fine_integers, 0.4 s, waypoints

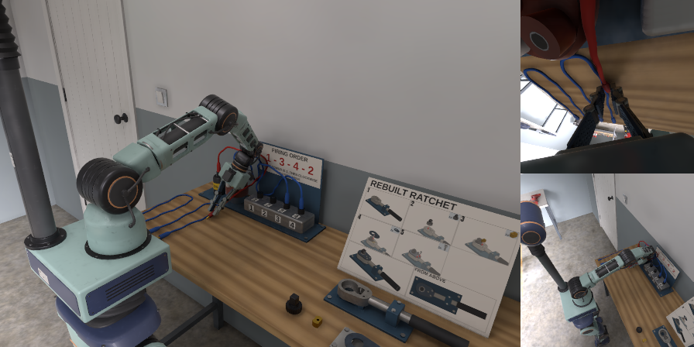R 533 210 36, -43 29 -86, 2 -95 -33, 15. Base. Camera -338 -742 737, 70 59 -40, 65 -76 1
53299,21033,3646,-27509,-1305,6154,1459,0,0,0

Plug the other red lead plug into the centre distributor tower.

53297,21031,3944,-27515,-1296,6138,50,14,0,0
